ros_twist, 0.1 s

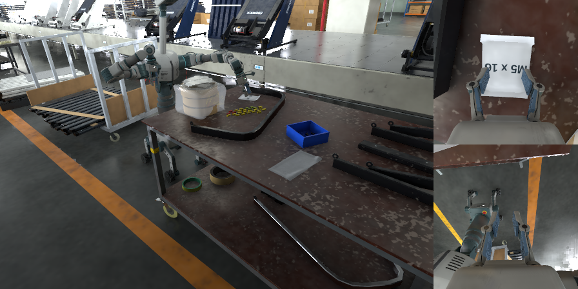R 416 -304 979, 0 0 -100, -1 -100 0, 28. L 763 246 836, 37 18 -91, 44 -90 0, 65. Base. Camera 2102 -1219 1522, -66 57 -49, 67 74 -5

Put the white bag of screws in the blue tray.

right_twist: {linear: {x: 0.000, y: 0.000, z: 0.000}, angular: {x: 0.00, y: 0.00, z: 0.00}}
right_gripper: {position: 0.028}
left_twist: {linear: {x: 0.005, y: 0.003, z: -0.017}, angular: {x: 0.00, y: 0.00, z: 0.00}}
left_gripper: {position: 0.065}
cmd_vel: {linear: {x: 0.000, y: 0.000}, angular: {z: 0.00}}
